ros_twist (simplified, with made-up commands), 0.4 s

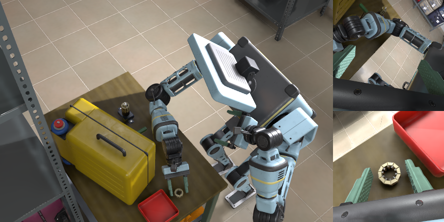R 530 127 20, 23 70 -68, 95 -32 -1, 57. L 342 116 376, 20 -81 -55, -77 -47 42, 110. Base. Camera 1002 672 1630, -33 -48 -82, -85 53 4

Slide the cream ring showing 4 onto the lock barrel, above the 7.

right_twist: {linear: {x: 0.001, y: 0.004, z: -0.009}, angular: {x: 0.00, y: 0.00, z: 0.00}}
right_gripper: {position: 0.057}
left_twist: {linear: {x: 0.000, y: 0.000, z: 0.000}, angular: {x: 0.00, y: 0.00, z: 0.00}}
left_gripper: {position: 0.110}
cmd_vel: {linear: {x: 0.000, y: 0.000}, angular: {z: 0.000}}
